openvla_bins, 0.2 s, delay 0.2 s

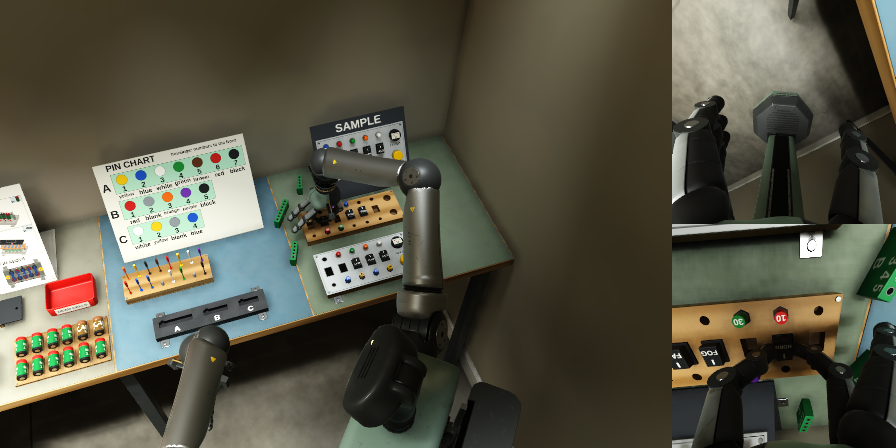R -37 -16 1868, -4 60 80, -95 22 -22, 14, tips 0 -17 144, 23 97 134, 0 15 146, -23 98 133. L -289 407 1488, 0 60 80, 38 -74 55, 126, tips 0 76 145, 23 -74 147, 0 -74 147, -23 -74 147. Base. Camera 2385, 0 -59 -80

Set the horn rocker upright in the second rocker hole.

132 127 106 128 128 128 0 128 128 128 128 127 129 128 128 128 128 126 129 128 128 128 128 128 128 255 128 128 128 128 128 128 128 128 128 128 128 128 128 128 128
